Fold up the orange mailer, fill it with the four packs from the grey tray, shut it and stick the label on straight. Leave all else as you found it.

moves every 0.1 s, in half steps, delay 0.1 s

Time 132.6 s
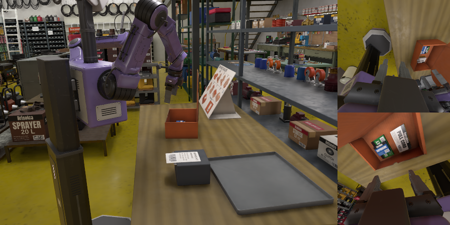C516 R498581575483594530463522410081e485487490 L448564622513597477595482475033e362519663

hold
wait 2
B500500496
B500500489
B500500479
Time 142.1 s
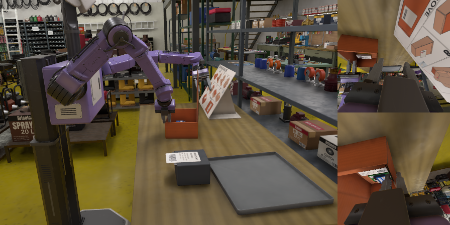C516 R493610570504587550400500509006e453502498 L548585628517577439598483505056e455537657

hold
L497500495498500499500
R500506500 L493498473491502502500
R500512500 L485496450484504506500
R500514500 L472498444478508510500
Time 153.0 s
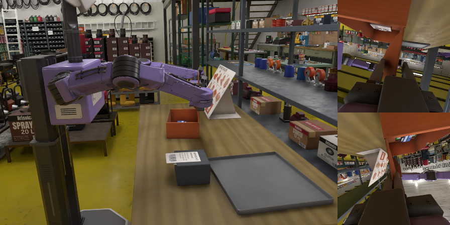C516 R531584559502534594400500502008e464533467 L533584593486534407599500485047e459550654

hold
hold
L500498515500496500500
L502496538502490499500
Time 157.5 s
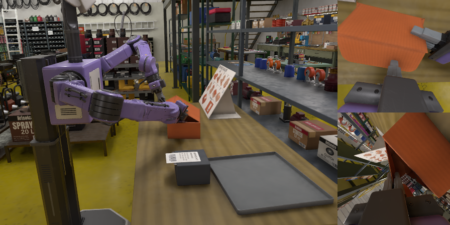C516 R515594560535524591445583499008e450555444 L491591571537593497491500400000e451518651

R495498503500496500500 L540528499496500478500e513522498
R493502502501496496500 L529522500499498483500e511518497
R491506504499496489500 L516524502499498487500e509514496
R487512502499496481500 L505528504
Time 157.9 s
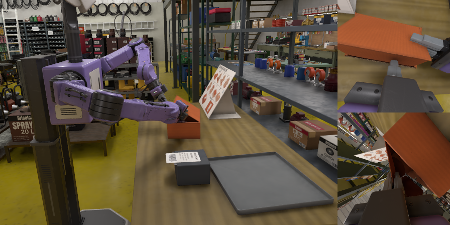C516 R515594560535524591445583499008e450555444 L497596570550587495491500400000e453521651

R485516502499496475500 L499530504501498498500
R485520502497496472500 L495528505499498504500
R487518502498496477500 L495522505500498506500
hold
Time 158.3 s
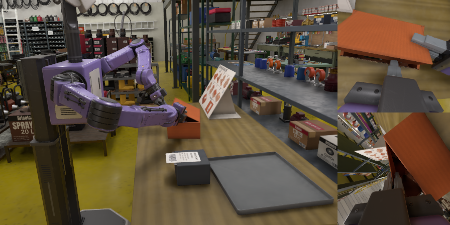C516 R514596560537521590456590497008e448562443 L497600570552586496491500400000e455523650

R493506502500498494500
R496502501
L503500503
hold
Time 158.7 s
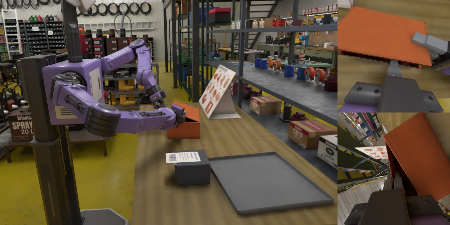C516 R513597560538519590462592497008e447565443 L496602570550587496491500400000e455524650

L501496504499500502500
L491472510501498519500
L481446517504498538500e481480517
L488426528504498553500e478478519
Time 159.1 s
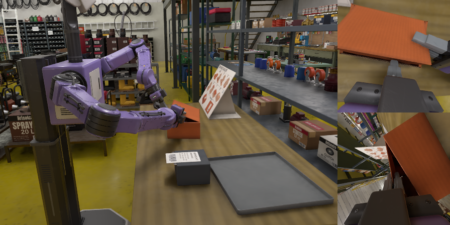C516 R513597560538519590462592497008e447565443 L495600571545589496491500400000e454523650

L503422532504500557500e487486511
L534442533503500555500e504500493
L558468529502500551500e522516475
L560502521502500538500
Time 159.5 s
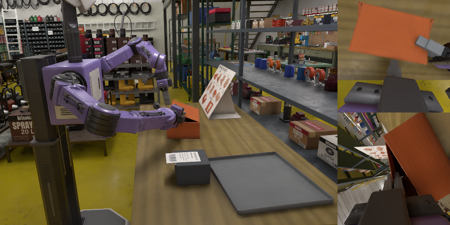C516 R513597560538519591462592497008e447565443 L497589576515599499491500400000e452520652

L548522516501500525500
L526522510
hold
hold
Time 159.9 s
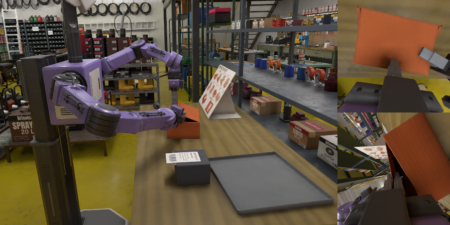C516 R513597560538519591462593497008e447565443 L504591579500600500491500400000e456524647

hold
R500500500500500500516
hold
hold
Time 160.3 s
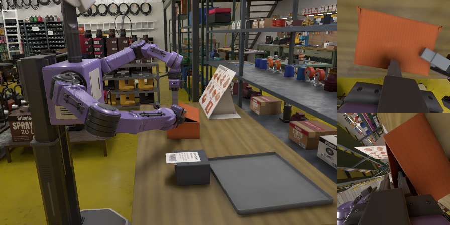C516 R513597560538519591462593497024e447565443 L504591579500600500491500400000e457524647

hold
R499498498
R492496483
R485492467
R478488446
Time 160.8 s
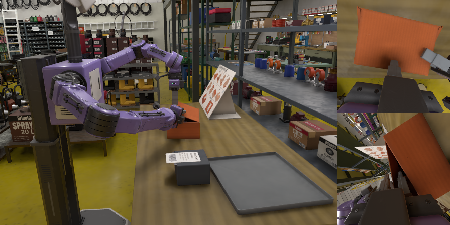C516 R512597559538519591462593496024e446565442 L504591579500600500491500400000e457524647

R471484434 L500504500
R467482420 L498508499
R463482412 L496516501
R462482408 L492532500
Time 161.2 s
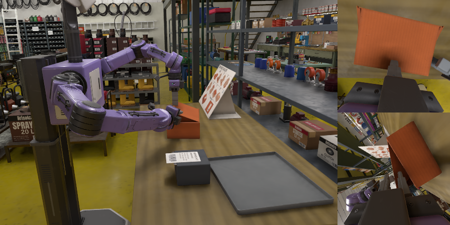C516 R507594547538519591462593497024e438561435 L504592579500600500491500400000e457525647

R462482408 L489546501
R463484417 L489554501e507524506
R470486429 L491556502e509530507
R480492453 L493548502
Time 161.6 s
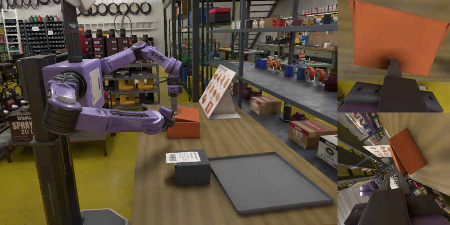C516 R501591532538519590463593497024e423556428 L503599579500600500491500400000e457527648

L496538501
L498526501
L500518500
hold
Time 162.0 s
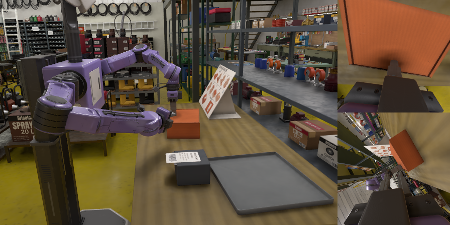C516 R499591527538519591462593497024e417554426 L502605579500600500491500400000e458530648

hold
R502500501
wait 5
R502500499
hold
hold
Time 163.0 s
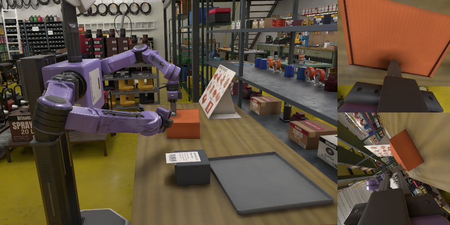C516 R499590527538519591462593497024e417554426 L502605579501600500491500400000e458530648

hold
R494504461497508503540 L502476501499504502500
R487508421493516504540 L508448502499510502500
R481510391490522507540 L521434506496526499500e491488510
R476510381488524507516 L533440507491544495500e496508515
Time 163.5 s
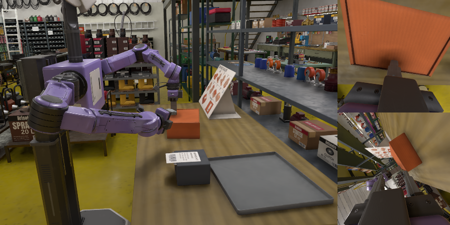C516 R499591522541521589461592496064e412554425 L503602579500600500489500401000e458529648

R476510381488524507500 L546460513490560493500e498526520
R479512382488524507500e401474505 L556474516488566492500e501520513
R479512382488524507500 L558482516488568492500e506534510
R478510379487524509500 L554484513488568492500e509538505
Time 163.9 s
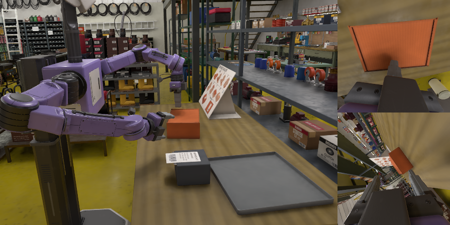C516 R494593501552528580457590496080e393551424 L509594581502600494460495409000e457531651

R476510379487524509500 L551484512488568492500e510540503
R476510379488524507500 L550484514488568492500e509534498
R476510379488524507500 L552484515488566492500e511530491
R476510379488524507500 L552486513488566492500e513528483
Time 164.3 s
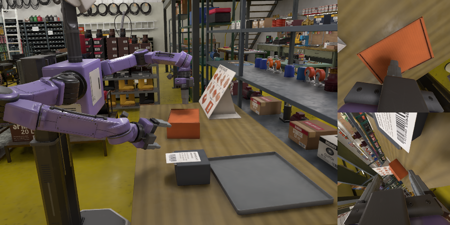C516 R491594481562537570452588496080e379546427 L518591583502599485427491432000e459537651

R476510379488524507500 L551486512488566492500e515526477
R476510385488524507500 L547486511488564492500e513520475
R483506420 L533490509491546493500e509516482
R491502460495508503500 L517494505
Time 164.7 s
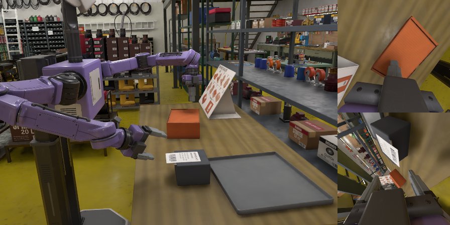C516 R487596460569544557448586497080e370542430 L527588585498597478406491466000e461542648

hold
R501500498
hold
hold
hold
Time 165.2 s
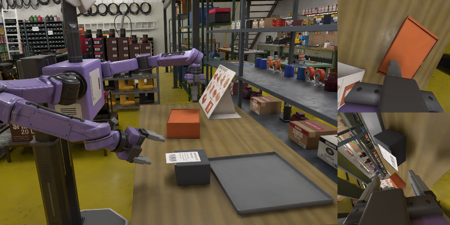C516 R486597455571546554447585497080e369541431 L529588586498597476403492476000e462543646

hold
R498500501 L498498501
hold
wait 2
L500498500
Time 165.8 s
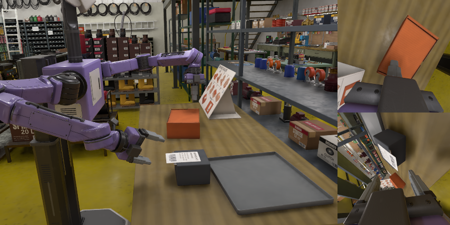C516 R485597455571546554447585497080e368541431 L529587586498597476403492476000e462543647

hold
hold
R508512502502500486460
R513524504502500471460
R519534507503500461460
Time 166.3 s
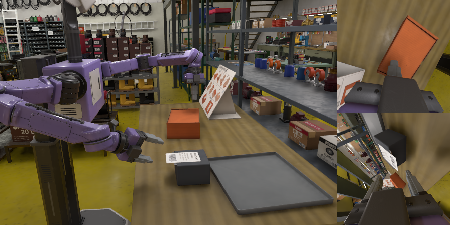C516 R486597455572543554451587497051e368542431 L529587586498597476403492476000e462542647

R521536508501500459482
R520532510502498463500
R522526510501498469500
R526518512500500477500
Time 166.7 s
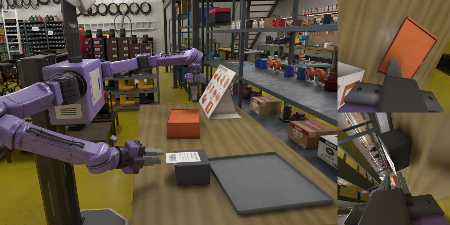C516 R489603456580524555472596499022e367557431 L529587586498597476403492476000e462542647

R530510511500500485500
R530506511501500490500
R529502508500500492500
R521502506
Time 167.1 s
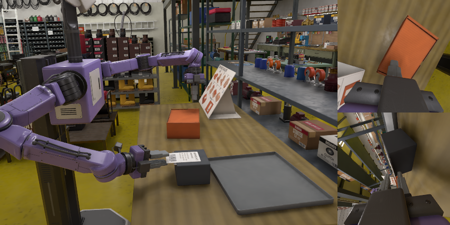C516 R494605458582516555481598499022e371565431 L529587586498597476403492476000e462542647

hold
hold
hold
R500500500500500500478
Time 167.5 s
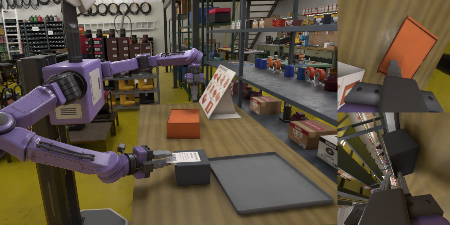C516 R497605459582515555483599499022e373567431 L529587586498597476403492476000e462542647

hold
hold
hold
R498502499
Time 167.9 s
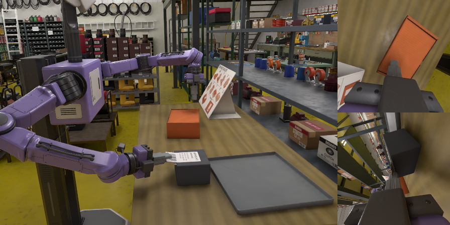C516 R497605459582514555484599499000e373567431 L529587586498597476403492476000e462542647

R490486499501500504500
R480468498500500506500
R463444498500500506500
R453430503498500506500
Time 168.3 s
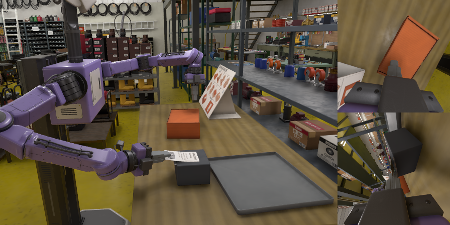C516 R495602458582516555482598499000e371565431 L529587586498597476403492476000e462543647

R462432523499502504500
R482446549499502504500
R511464580499504502500
R533480605499506502500
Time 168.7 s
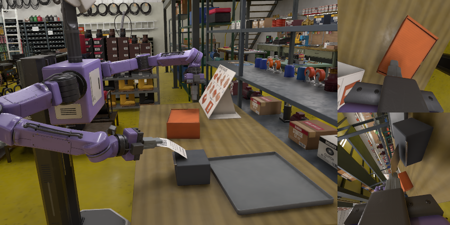C516 R489591463582518554479598499000e364558434 L529587586498597476403492476000e462542647

R547490621500506500500
R549494626502508501500
R551494627
R551494627499508502500
